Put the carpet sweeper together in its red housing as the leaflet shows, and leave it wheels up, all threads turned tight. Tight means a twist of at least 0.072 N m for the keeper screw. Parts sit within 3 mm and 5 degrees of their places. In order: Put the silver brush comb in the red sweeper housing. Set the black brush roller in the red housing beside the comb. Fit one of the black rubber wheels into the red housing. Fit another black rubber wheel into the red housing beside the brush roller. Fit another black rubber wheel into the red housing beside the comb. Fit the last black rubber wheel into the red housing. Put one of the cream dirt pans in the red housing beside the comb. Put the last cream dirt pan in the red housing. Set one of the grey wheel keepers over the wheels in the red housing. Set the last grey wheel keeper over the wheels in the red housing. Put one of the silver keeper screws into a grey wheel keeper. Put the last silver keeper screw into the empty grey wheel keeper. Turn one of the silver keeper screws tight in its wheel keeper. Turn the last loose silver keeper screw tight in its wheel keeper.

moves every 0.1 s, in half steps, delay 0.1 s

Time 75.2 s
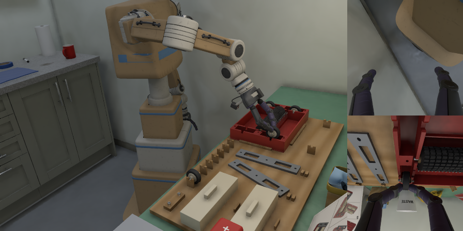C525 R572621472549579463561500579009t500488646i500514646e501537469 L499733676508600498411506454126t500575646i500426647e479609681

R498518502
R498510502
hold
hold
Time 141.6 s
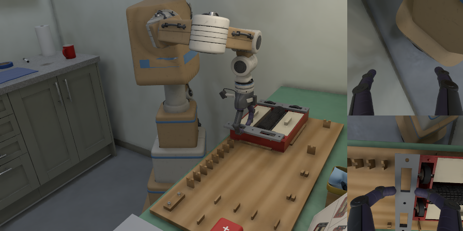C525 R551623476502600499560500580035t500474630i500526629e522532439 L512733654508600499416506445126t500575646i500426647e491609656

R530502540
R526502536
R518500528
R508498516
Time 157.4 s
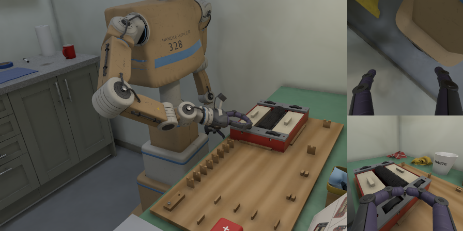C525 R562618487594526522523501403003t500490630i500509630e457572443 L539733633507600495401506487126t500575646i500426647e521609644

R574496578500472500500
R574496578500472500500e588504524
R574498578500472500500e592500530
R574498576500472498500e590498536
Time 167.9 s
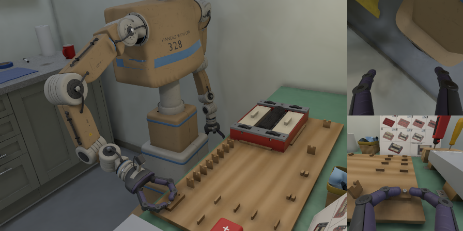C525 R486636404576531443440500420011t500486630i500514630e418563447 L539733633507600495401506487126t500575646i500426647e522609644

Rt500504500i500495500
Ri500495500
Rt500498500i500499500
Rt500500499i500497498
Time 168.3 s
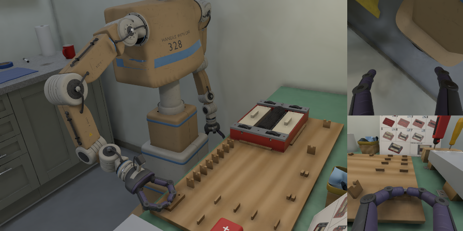C525 R486636404576531443440500420003t500490630i500510631e418563447 L539733633507600495401506487126t500575646i500426647e522609644

Rt500501498i500497497
Rt500503499i500496498
Rt500503499
R500496502
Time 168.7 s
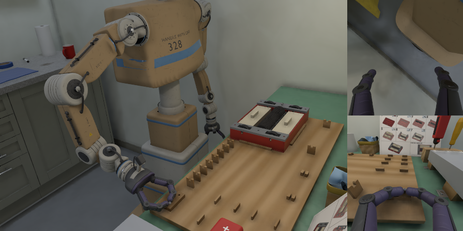C525 R486636404576531443440500420003t500489630i500509630e418563447 L539733633507600495401506487126t500575646i500426647e522609644

hold
hold
R500486502
R500476502
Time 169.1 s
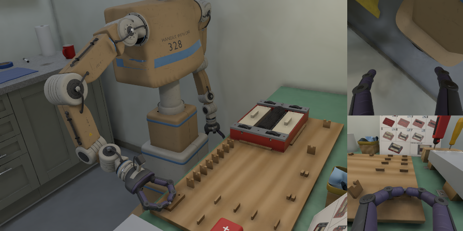C525 R486634404576531443440500420003t500489630i500509630e417562447 L539733633507600495401506487126t500575646i500426647e522609644

R500466502
R500462502
R500460502
R500464502
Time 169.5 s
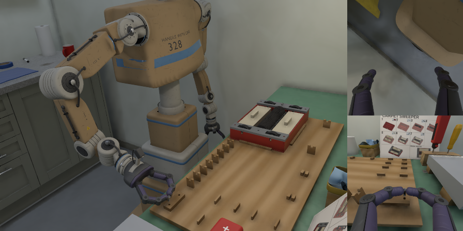C525 R486629404576531442439500420003t500489630i500509631e415556446 L539733633507600495401506487126t500575646i500426647e522609644

R500474502
hold
hold
hold
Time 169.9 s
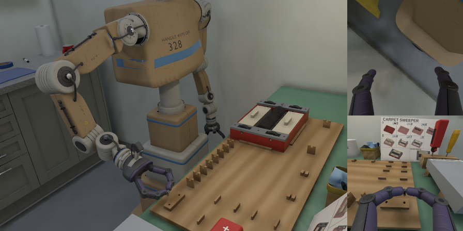C525 R486626404576531443440500420003t500489630i500509631e415553446 L539733633507600495401506487126t500575646i500426647e522609644

R512488512498494498500
R524478524498486498500
R536466536500480498500
R544462542500474498500
R550468548500470496500
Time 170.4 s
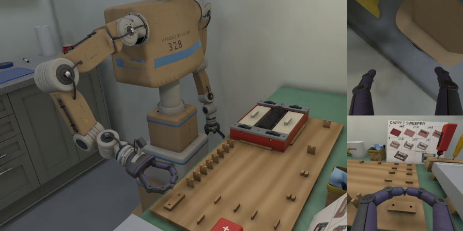C525 R491621409581530450448501415003t500490630i500509631e414550446 L539733633507600495401506487126t500575646i500426647e522609644

R556478554500468496500
R562486558500464496500
R564494562502462496500
R566498562502462496500
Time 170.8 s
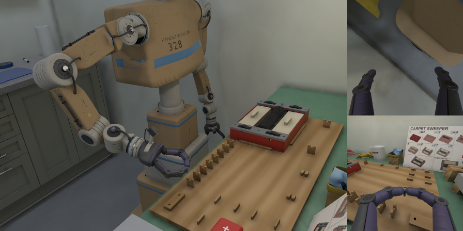C525 R505618422593527474472502404003t500490630i500509631e415550445 L539733633507600495401506487126t500575646i500426647e522609644

R566498564500462496500
R568498564500460496500
R566498562500462496500
R568496562502462496500
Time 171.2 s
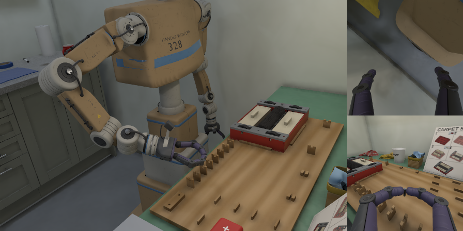C525 R519618436597524499498503400003t500490630i500509631e419555444 L539733633507600495401506487126t500575646i500426647e522609644

R568496564500462496500
R568496562500462496500e546526488
R568498564500462496500e554526488
R568496562500462498500
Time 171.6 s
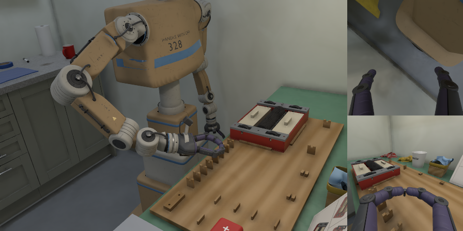C525 R531618447595521521521503402003t500490630i500509631e428561442 L539733633507600495401506487126t500575646i500426647e522609644

R568498564500462498500
R568498562500462496500
R570496564500462496500
R570496564500462496500
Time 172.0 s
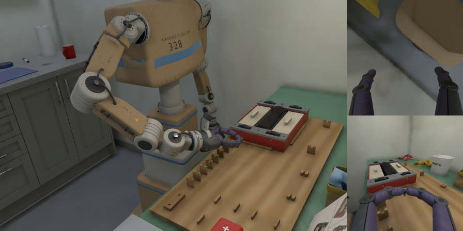C525 R545618461587518547547502412003t500490630i500509631e443567441 L539733633507600495401506487126t500575646i500426647e522609644

R568496562500464498500
R562498558500466498500
R556496552500470498500
R542496540498478498500
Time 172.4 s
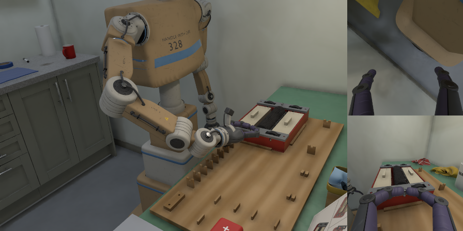C525 R559618475571516569569501428003t500490630i500509631e462571443 L539733633507600495401506487126t500575646i500426647e522609644

R528496528498484498500
R514496514
R504498506
hold
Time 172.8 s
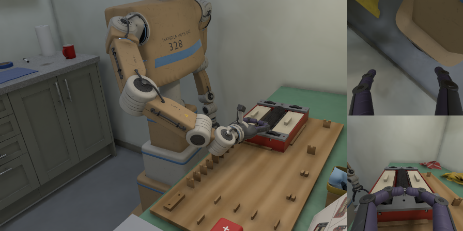C525 R563618478566515573574500433003t500490630i500509631e468571445 L539733633507600495401506487126t500575646i500426647e522609644

hold
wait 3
R498498500
hold
hold
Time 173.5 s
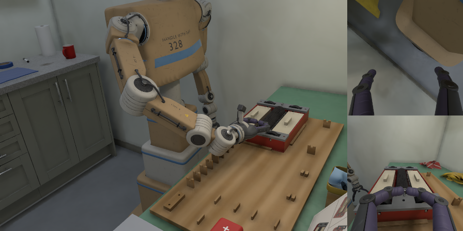C525 R563618478566516573574500433003t500490630i500509631e468571445 L539733633507600495401506487126t500575646i500426647e522609644

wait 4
R498508504
R498518508
R500520508
R502516508
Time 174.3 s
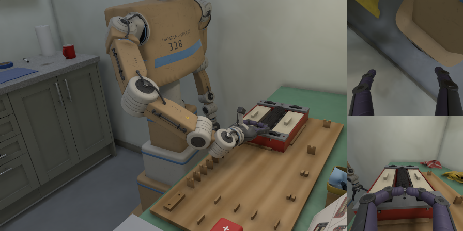C525 R563621479566515573574500433003t500490630i500509631e469573446 L539733633507600495401506487126t500575646i500426647e522609644

R502512508
R502508508
hold
R500500502
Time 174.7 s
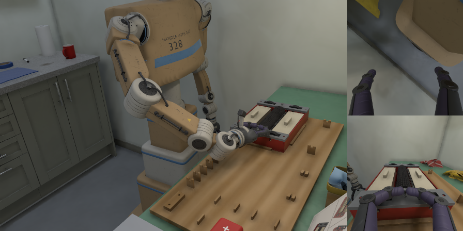C525 R564623480566515573574500433003t500490630i500509631e470575448 L539733633507600495401506487126t500575646i500426647e522609644

R498500500
R498502500
R498504500
R498504502
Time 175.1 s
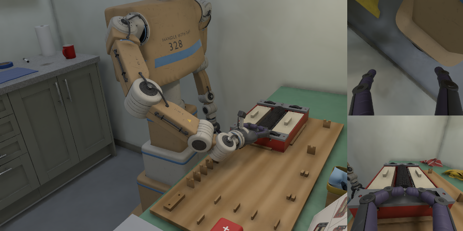C525 R564624480566516573574500433003t500490630i500509631e471575448 L539733633507600495401506487126t500575646i500426647e522609644

R498502502
hold
hold
hold
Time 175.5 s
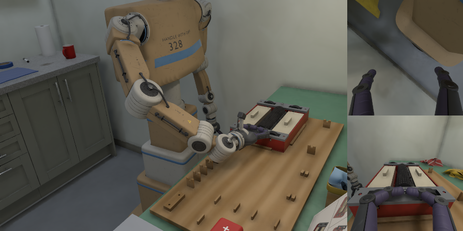C525 R564625480566516573574500433003t500490630i500509631e471575448 L539733633507600495401506487126t500575646i500426647e522609644

hold
Rt500502499i500497499
Rt500501500i500499500
Rt500499500i500501500
